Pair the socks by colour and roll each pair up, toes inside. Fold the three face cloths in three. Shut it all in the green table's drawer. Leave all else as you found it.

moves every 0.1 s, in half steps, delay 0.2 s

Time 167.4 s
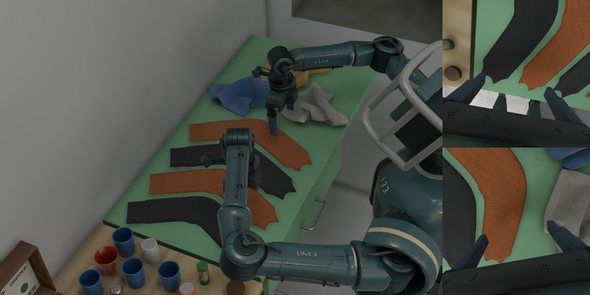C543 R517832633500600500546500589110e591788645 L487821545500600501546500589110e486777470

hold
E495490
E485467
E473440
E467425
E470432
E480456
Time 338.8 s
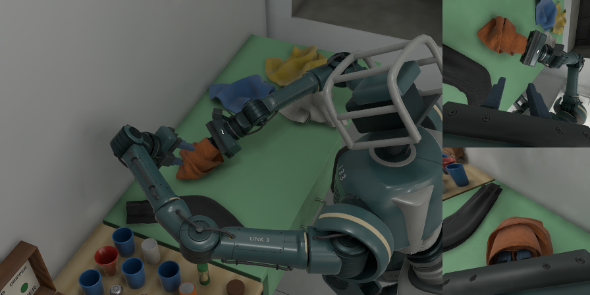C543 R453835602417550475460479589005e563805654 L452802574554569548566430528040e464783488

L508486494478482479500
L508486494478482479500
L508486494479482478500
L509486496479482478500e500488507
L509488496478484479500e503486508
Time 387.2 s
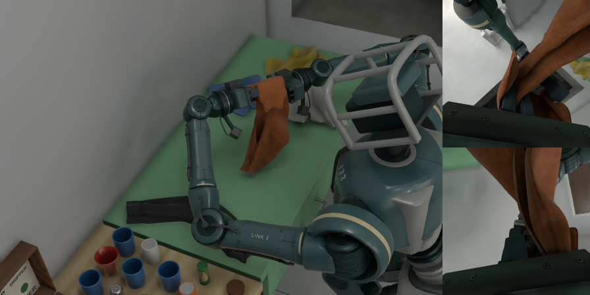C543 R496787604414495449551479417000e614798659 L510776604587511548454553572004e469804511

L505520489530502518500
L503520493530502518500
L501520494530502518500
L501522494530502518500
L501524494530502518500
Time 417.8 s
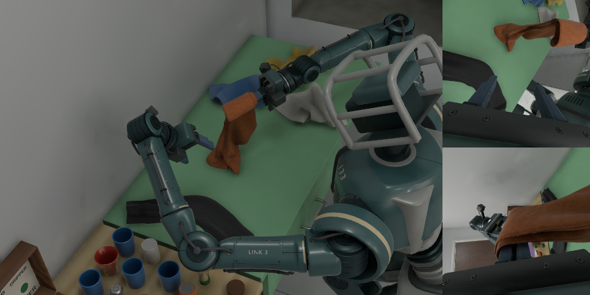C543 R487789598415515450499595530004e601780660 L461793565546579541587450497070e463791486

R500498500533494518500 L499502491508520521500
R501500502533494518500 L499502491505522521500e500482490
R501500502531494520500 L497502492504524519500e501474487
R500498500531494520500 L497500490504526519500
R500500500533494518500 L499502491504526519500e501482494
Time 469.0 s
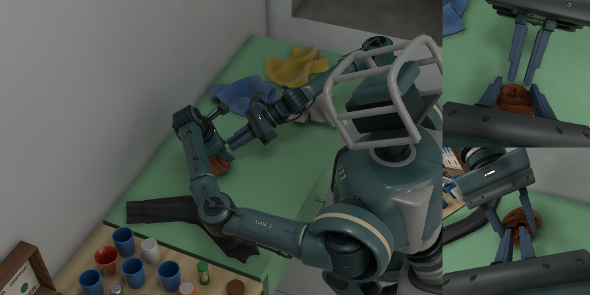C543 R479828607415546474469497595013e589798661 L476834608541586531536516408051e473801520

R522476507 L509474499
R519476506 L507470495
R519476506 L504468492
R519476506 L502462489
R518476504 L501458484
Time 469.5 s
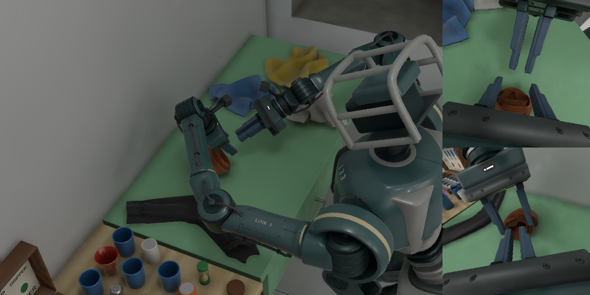C543 R486822609415546474469497595013e597795661 L478827608541586531536516408051e473798520

R516476506 L499454481
R513474505 L498452480
R511476505 L497452478
R510480503 L495458479e494476485
R506486501 L497470485e496480491
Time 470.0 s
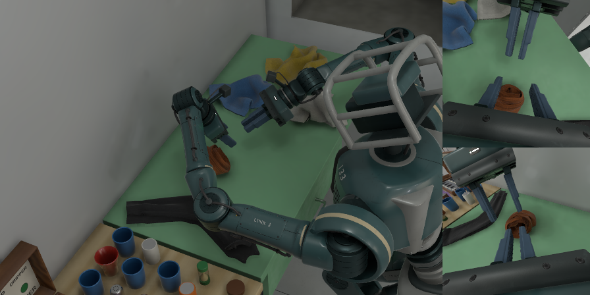C543 R490815610415546474469497595013e602792661 L478814603541586531536516408051e471793517

R503492500 L499482491e498488494
L499492496
hold
hold
hold
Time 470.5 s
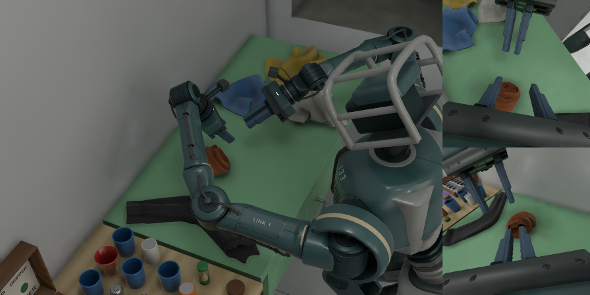C543 R491812611415546474469497595013e604791661 L478808600541586531536516408051e470789515

hold
B500502500
B500507500
B500514500
B500520500
B500526500
B500530500
R500500500 B500533500
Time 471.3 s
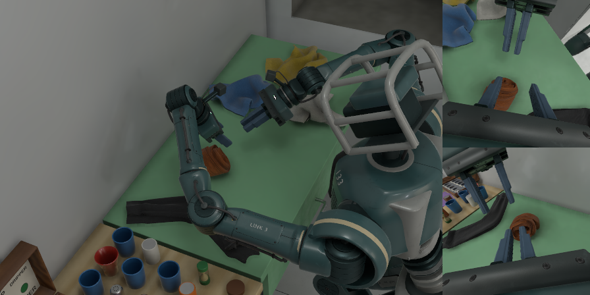C543 R489812606415546474469497595013e602791656 L475808595541586531536516408051e467789510

B500533500
B500531499
B500528499
B500523500
B500518500
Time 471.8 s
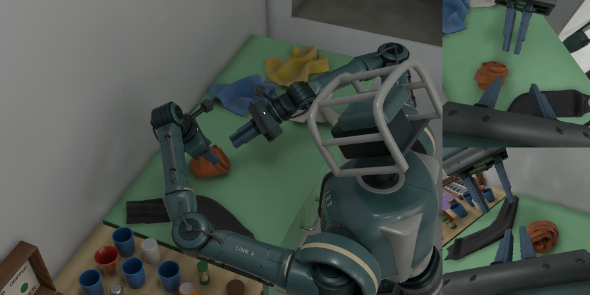C543 R481812591415546474469497595013e594791640 L467808580541586531536516408051e459789495

B500511500
hold
hold
L500500500500500500505 B500500500
L502502496498498501500
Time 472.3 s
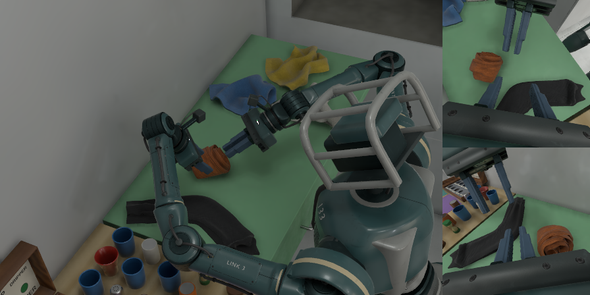C543 R477812583415546474469497595013e590791633 L463808572541586531536516408051e455789487

L505504489496496505500
L508508480491494509500
L511512470488492514500
L513520464484490516500
L517526461484488519500
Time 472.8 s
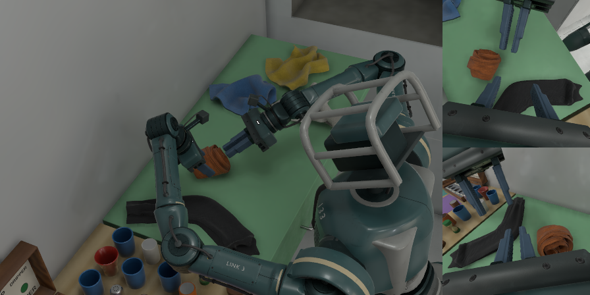C543 R477812583415546474469497595013e590791633 L464809570537588529538514409056e454788485

L515530460484488519500
L516534457483488517500
L516536457481488518500
L517538456481488518500
L521540453483490514500
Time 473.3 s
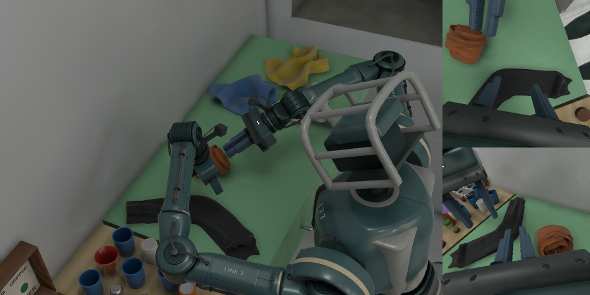C543 R477812583415546474469497595013e590791633 L468817559519597518546508412056e452788478

L522546452485490513500e496500483
L520554456485490510500
L516558464485492510500
L508556477490494507500
L503550490
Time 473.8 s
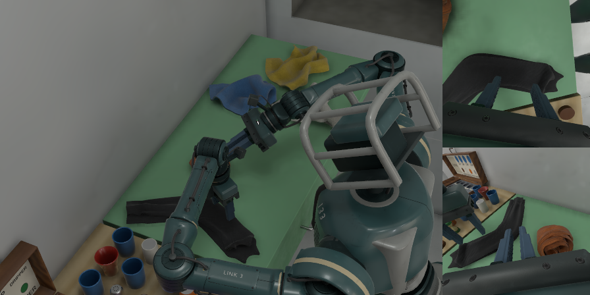C543 R477812583415546474469497595013e590791633 L473829547503600504555502416056e451788474

L500538497
L502524499
L501510502
hold
hold
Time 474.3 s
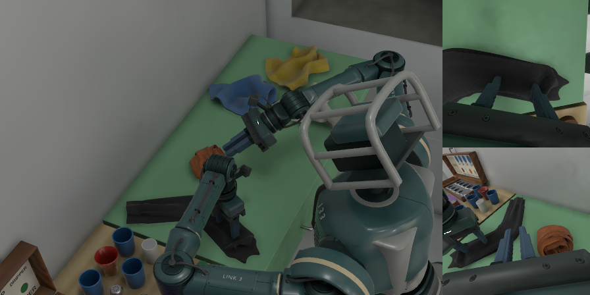C543 R477812583415546474469497595013e590791633 L475841543500600500557500418056e450794473

L500500500
hold
hold
hold
L498500501
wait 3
L500504500
L500508500
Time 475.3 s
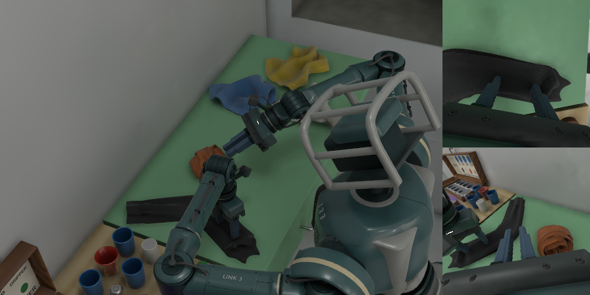C543 R477812583415546474469497595013e590791633 L474841544500600500557500418056e450794473

L500512500
L500512500
L500512500
L500510500
hold
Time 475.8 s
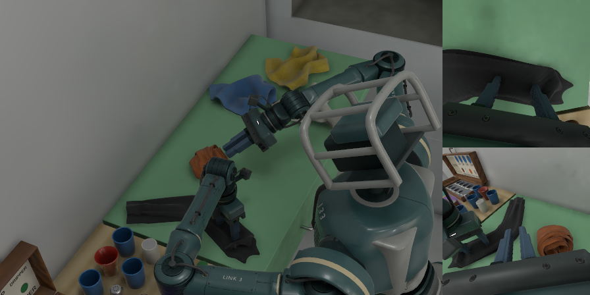C543 R477812583415546474469497595013e590791633 L474844544500600500557500418056e450795473

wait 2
R498500497497500500500
R496502491488500501500
R493502480478498503500
R490502473469498505500e493522500 Le502502499
R488502467459498505500e490532500
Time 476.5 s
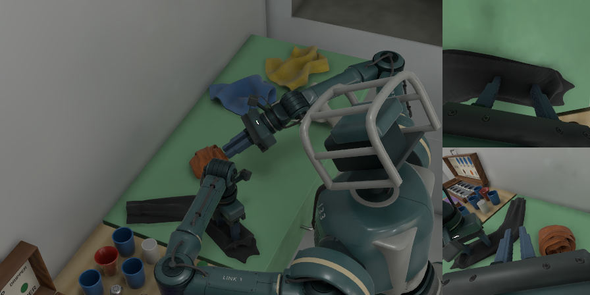C543 R476812582415545472469501595013e589792633 L474845544500600500557500418056e450796473

R488500467452498505500e493534500 Le502494499
R490496468447498506500e494534499
R492494471445498505500e496534498
R495494479446498504500e499538496
R497494485451500503500e502534496
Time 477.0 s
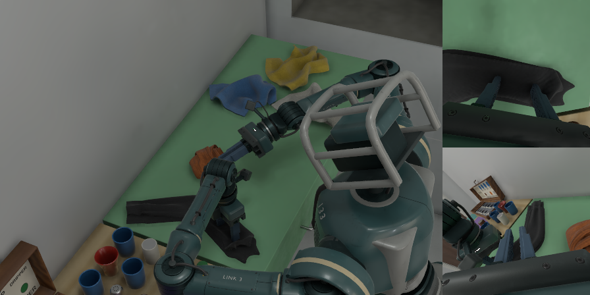C543 R474812574414526456467536587013e587799633 L474845544500600500557500418056e450795473

R499494491459500505500e504528495
R501496494468500503500
R502498499480500502500
R500498500491500501500
hold
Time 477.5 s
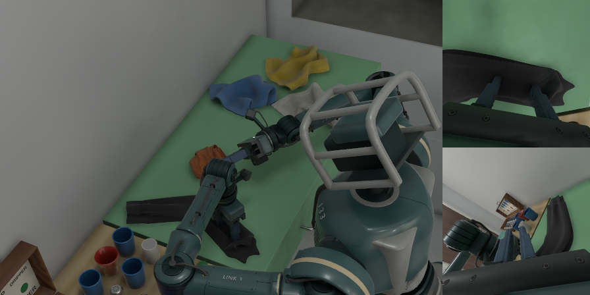C543 R473810570414502450464568564013e588808632 L474845544500600500557500418056e450795473

hold
R500502500499500498500 L500502500499500498497
R500502500491500494500
R500500500481500487500 L500502500500500500497
R500500500461500476500
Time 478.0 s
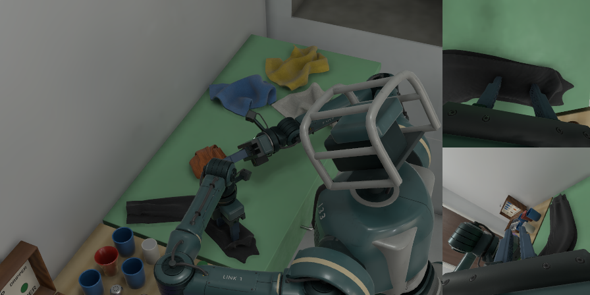C543 R473810570414500449465572560013e588809632 L474845544500600500557500418053e450795473

R500500500444500466500e498486504 L500502500500500500497
R500500500432500460500e500504497
R500500500424500456500e505526494 L502502499500500500497
R500502500415500450500
R500500500408500447500 L500504500500500500497
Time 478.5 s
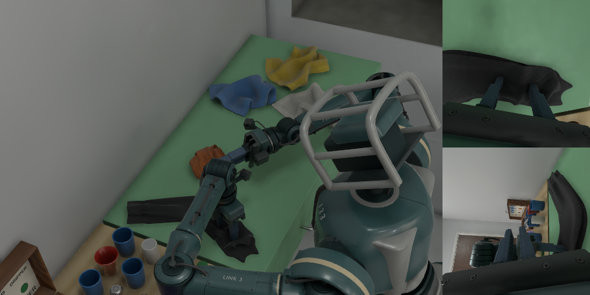C543 R473810570414500449490598518013e588808632 L474845544500600500557500418046e450795473

R500500500408500447500
R500500500407500446500 L500502500500500500497
R500498500409500445500
R500500500409500445500 L499502498500500500497
R500500500408500447500
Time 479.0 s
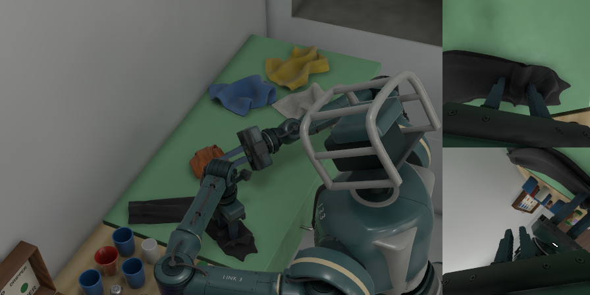C543 R473810570414500449536570439013e588811631 L474845544500600500557500418040e450795473

R500500500407500446500 L500502500499500498497
R499500498409500445500
R500500500409500445500 L500502500500500500497
R500500500407502446500
R500500500407502446500 L500502500498500501497
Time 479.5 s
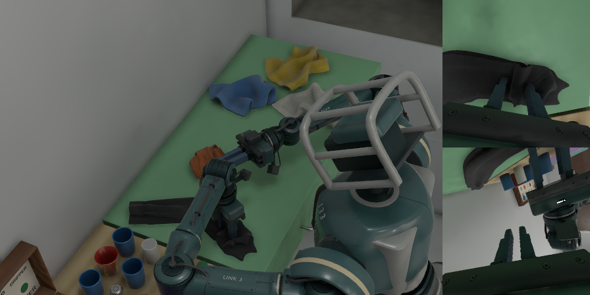C543 R473810570414499449550476417013e588810631 L474845544500600500557500418032e450795473

R498500501410500446500
R498500501410500446500 L500502500500500500497
R500500500407500446500
R500500500408500447500 L500502500500500500497
R500500500407500446500
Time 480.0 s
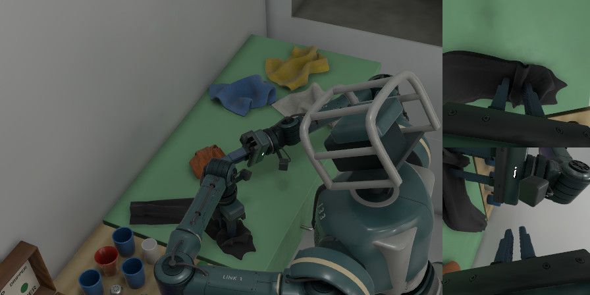C543 R473810570414499449516405474013e588810631 L474845544500600500557500418027e450795473

R500500500409500445500 L500502500500500500497
R500500500407500446500
R500502500407500446500 L500502500500500500497
R500502500409500445500
R498500501409500445500 L500502500500500500497
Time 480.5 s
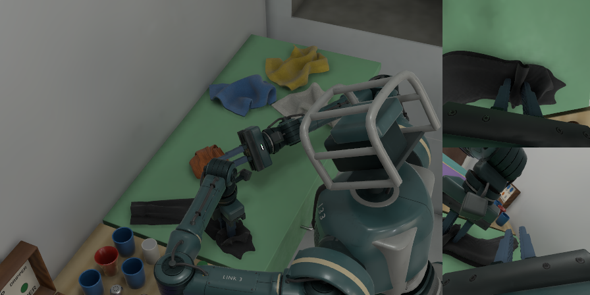C543 R473810570414499450468425557013e588810631 L474845544500600500557500418019e450795473

R500500500407500446500
R500500500407500446500 L500504500500500500497
R500500500407500446500
R500500500407500446500 L500502500499500498497
R500500500409500445500
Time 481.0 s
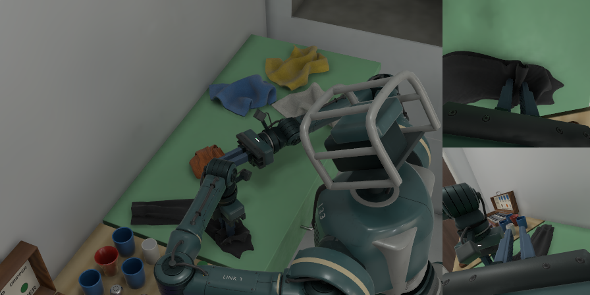C543 R473810570414500450450517585013e588809631 L474845544500600500557500418014e450795473

R500500500410500446500 L500502500500500500497
R500500500407500446500e502510496
R500500500407500446500 L500504500500500500497
R500500500407500446500
R500500500410500446500
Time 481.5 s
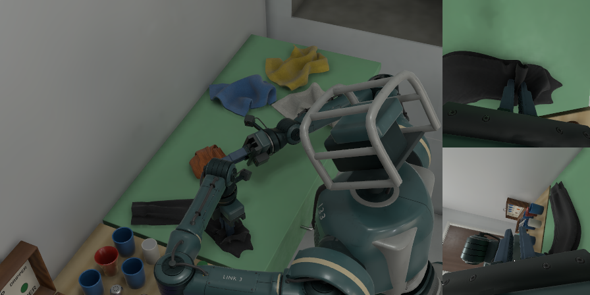C543 R473810570414500449482593531013e588810631 L474845544500600500557500418007e450795473

R500500500410500446500
R499500498407500446500
R499500498407500446500
R500500500407500446500
R500500500407500446500
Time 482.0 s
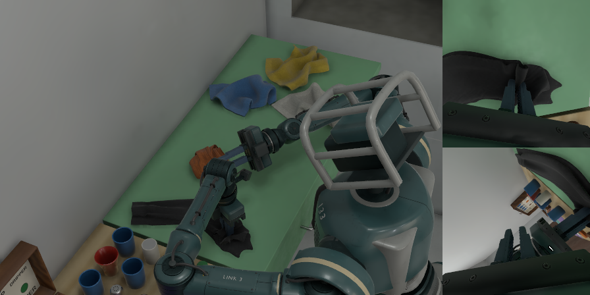C543 R473810570414500449531579448013e588810631 L474845544500600500557500418007e450795473

R500500500407500446500
R498500501418500450500
R500500500430500457500
R500500500448500468500
R500502500466500480500
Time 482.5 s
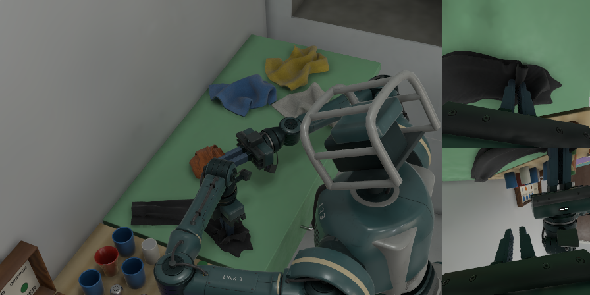C543 R473810570414499449551495414013e588810631 L474845544500600500557500418007e450795473

R500502500483502490500
R500500500
R500498500500500500500
R498500501
hold
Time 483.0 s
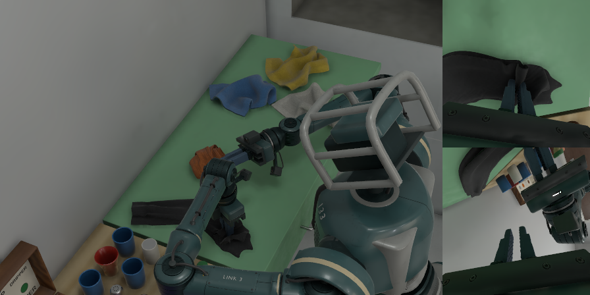C543 R473810570414499449548469418013e588810631 L474845544500600500557500418007e450795473

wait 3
L500502500
L500502500500502500500
L500502500500504500500
L500502500500506500500
L500502500500508500500
L500502500500508500500
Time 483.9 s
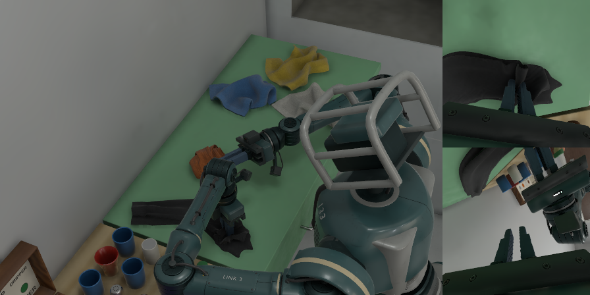C543 R473810570414499449549469418013e588810631 L474845544500600500556500417007e450795473

L500500500500510500500
L500500500500514500500
L500498500500516500500
L500498500500516500500
L500498500500518500500
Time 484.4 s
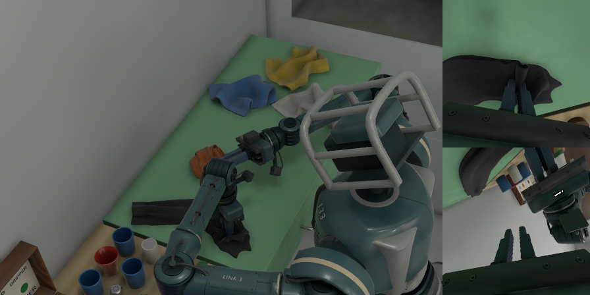C543 R473810570414499449549469418013e588810631 L474844544500600500548500412007e450795473

L500496500500520500500
L500496500500522500500
L498496501500524500500
L498496501500526500500
L500494500500528500500
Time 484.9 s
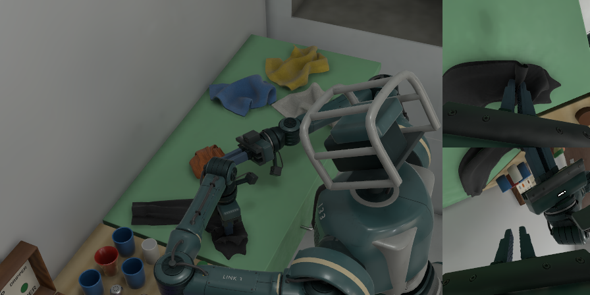C543 R473810570414499449549469418013e588810631 L474844544500600500531500405007e450795473

L500494500500530500500
L500494500500532500500
L500494500500532500500
L500494500500534497500
L500494500500534497500
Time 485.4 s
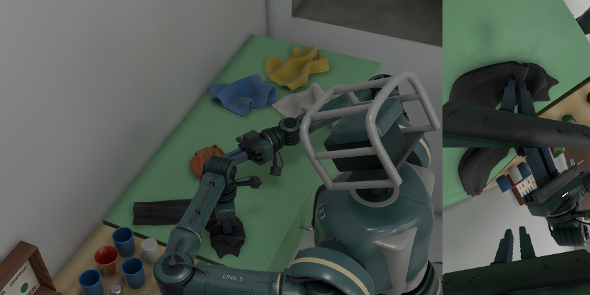C543 R473810570414499449549469418013e588810631 L474842544499600500504500400007e450794473

L498494501500534500500
L498494501500534500500e500492503
L498492501500536500500
L498492501500536500500
L498492501500534500500
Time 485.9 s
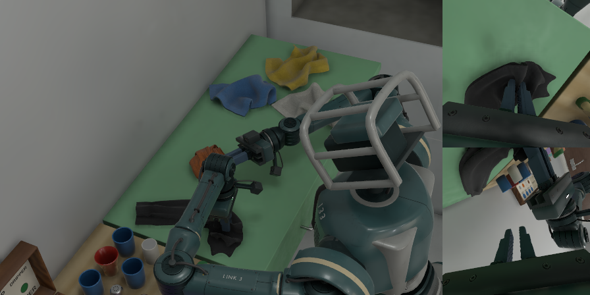C543 R473810570414499449549469418013e588810631 L474840544500600500472500404007e450793473

L500492500500534500500
L500492500500536500500
L498492501500536500500
L498492501500534500500
L500492500500534500500
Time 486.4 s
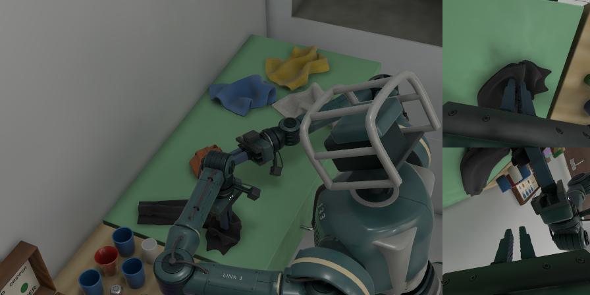C543 R473810570414499449549469418013e588810631 L474838544500600500442500419007e451792474

L500492500500536500500
L498492501502536499500e499492496
L498492501502534499500
L497492500500534500500
L498492501500534500500
